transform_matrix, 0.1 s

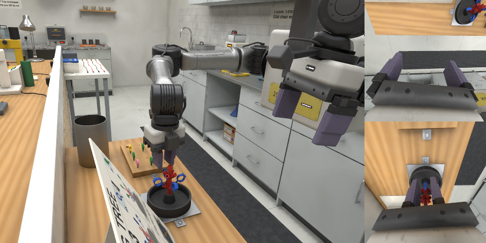R 525 10 959, 1 -6 -100, -99 -17 0, 24. L 388 296 1159, 16 -7 -99, -16 -99 4, 94. Camera 728 566 1306, -39 -85 -37, -92 40 4
right matrix: 0.165 -0.986 0.008 0.525 -0.984 -0.165 -0.063 0.010 0.063 0.003 -0.998 0.959; gripper: 0.024
left matrix: 0.974 -0.164 0.157 0.388 -0.155 -0.986 -0.066 0.296 0.166 0.040 -0.985 1.159; gripper: 0.094

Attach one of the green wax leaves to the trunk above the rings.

right matrix: 0.501 -0.861 0.082 0.525 -0.851 -0.508 -0.136 -0.007 0.159 -0.001 -0.987 0.971
left matrix: 0.974 -0.163 0.157 0.388 -0.155 -0.986 -0.066 0.296 0.165 0.040 -0.985 1.159
